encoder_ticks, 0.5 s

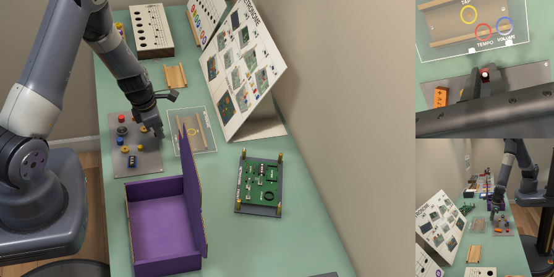R joints -46 51 103 -38 17 78, 387 283 45, 28 3 -96, 7 -100 -1, 17. Torso joints 566. Base. Camera 290 -728 1054, 16 68 -71, 98 -21 3
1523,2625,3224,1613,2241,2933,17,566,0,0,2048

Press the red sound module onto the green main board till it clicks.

1678,2642,3096,1768,2322,2720,0,566,0,0,2048
